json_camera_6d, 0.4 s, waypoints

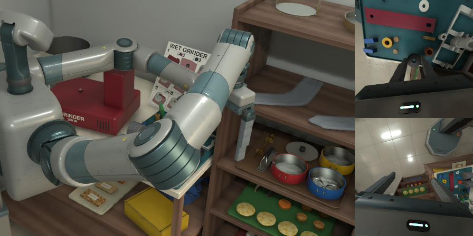R 110 58 1099, -7 84 53, -60 -46 66, 128. L 77 120 1623, -7 84 53, 24 -50 83, 47. Base. Camera 1012, 7 -84 -53
{"right": {"position": [0.110, 0.058, 1.099], "rotation": [-0.800, 0.269, -0.536, -0.596, -0.464, 0.655], "gripper": 0.128}, "left": {"position": [0.077, 0.120, 1.623], "rotation": [-0.969, -0.184, 0.164, 0.237, -0.504, 0.830], "gripper": 0.047}, "base": [0.000, 0.000, 0.000]}

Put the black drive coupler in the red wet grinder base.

{"right": {"position": [0.110, 0.058, 1.099], "rotation": [-0.800, 0.270, -0.536, -0.596, -0.464, 0.656], "gripper": 0.128}, "left": {"position": [-0.020, -0.007, 1.619], "rotation": [-0.996, -0.088, 0.015, 0.059, -0.525, 0.849], "gripper": 0.032}, "base": [0.000, 0.000, 0.000]}
